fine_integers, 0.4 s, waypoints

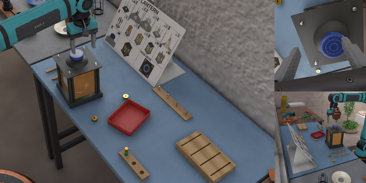R 592 -163 1079, 0 0 -100, -86 51 0, 75. Base. Camera -427 -956 2105, 63 33 -70, 50 -86 4
59197,-16270,107912,15501,-27320,62,7478,0,0,0

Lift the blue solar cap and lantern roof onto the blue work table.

58049,-13412,107541,15724,-27202,-39,7478,0,-71,0
